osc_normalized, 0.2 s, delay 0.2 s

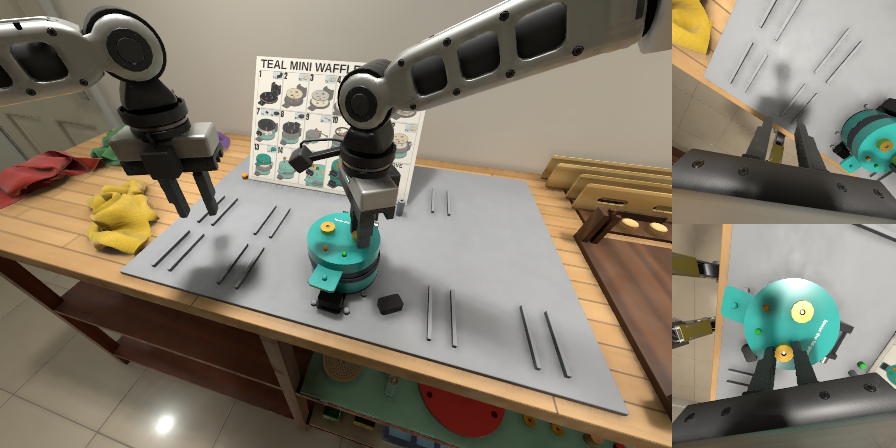R 432 -32 107, 0 0 -100, 97 25 0, 24. L 440 221 151, 0 0 -100, 14 -99 0, 32. Base. Head 1 42. Camera 123 2 405, 74 1 -67, 2 -100 0

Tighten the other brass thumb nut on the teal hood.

[0.000, 0.000, 0.000, 0.000, 0.000, 0.000, 0.64, 0.000, 0.000, 0.000, 0.000, 0.000, 0.000, 0.42, 0.000, 0.000, 0.000, 0.000, 0.000]
